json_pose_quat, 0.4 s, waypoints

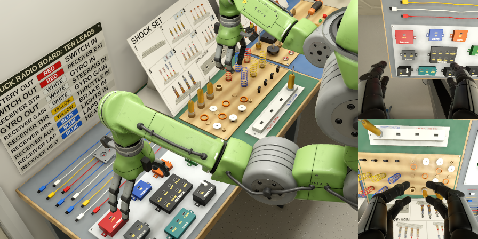R 558 -224 152, -1 -1 -100, -5 100 -1, 32, tips 19 -24 147, 18 24 147, -18 24 146, -18 -24 147. L 472 311 152, 0 0 -100, 0 -100 0, 126, tips 18 74 147, 18 -74 147, -18 -74 147, -18 74 147. Base. Camera 3 664 910, 49 -54 -69, -79 -61 -8
{"right": {"position": [0.558, -0.224, 0.152], "rotation": [0.006, 0.024, -1.000, 0.003], "gripper": 0.032, "thumb": [0.019, -0.024, 0.147], "index": [0.018, 0.024, 0.147], "middle": [-0.018, 0.024, 0.146], "ring": [-0.018, -0.024, 0.147]}, "left": {"position": [0.472, 0.311, 0.152], "rotation": [0.000, 1.000, 0.000, 0.001], "gripper": 0.126, "thumb": [0.018, 0.074, 0.147], "index": [0.018, -0.074, 0.147], "middle": [-0.018, -0.074, 0.147], "ring": [-0.018, 0.074, 0.147]}, "base": [0.000, 0.000, 0.000]}

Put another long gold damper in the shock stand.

{"right": {"position": [0.635, -0.142, 0.128], "rotation": [-0.002, 0.093, -0.996, 0.001], "gripper": 0.031, "middle": [-0.018, 0.023, 0.147], "ring": [-0.018, -0.024, 0.146]}, "left": {"position": [0.472, 0.311, 0.151], "rotation": [0.001, 1.000, 0.000, 0.000]}}
